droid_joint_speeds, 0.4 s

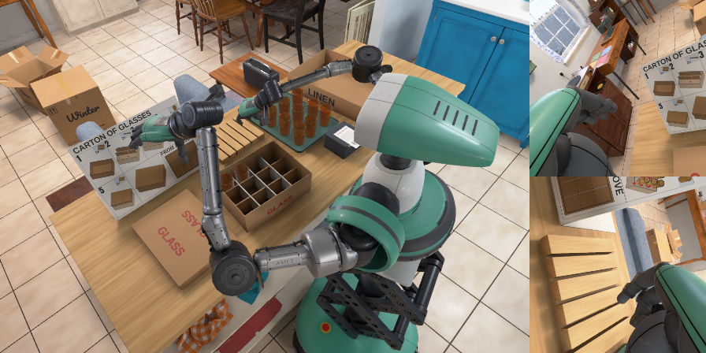R joints 115 41 -111 95 67 -58 33, 618 -164 151, 13 -31 -94, 91 41 0, 45, tips 15 6 124, 15 87 125, 6 44 74, -10 40 66, -22 40 59. L joints 99 51 -37 98 55 -107 35, 525 307 455, 27 4 -96, -95 -17 -27, 96, tips 15 12 123, 21 -106 124, 4 -106 125, -13 -107 122, -28 -104 102. Torso joints 256. Base. Camera -34 664 1029, 39 -53 -75, -84 -54 -5

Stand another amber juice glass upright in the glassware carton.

[-0.05, 0.23, -0.02, -0.41, 0.28, 0.25, -0.67, 0.53, 0.000, 0.000, 0.000, 0.000, 0.000, 0.000, 0.000, 0.000, 0.000, 0.000, 0.000, 0.000, 0.002, -0.003, 0.002, 0.00, 0.00, 0.00, 0.00, 0.00, 0.00, 0.00, 0.00, 0.000, 0.000, 0.000, 0.000, 0.000, 0.000, 0.000, 0.000, 0.000, 0.000, 0.000, 0.000, 0.000, 0.000, 0.000, 0.000, 0.000, 0.000, 0.000]
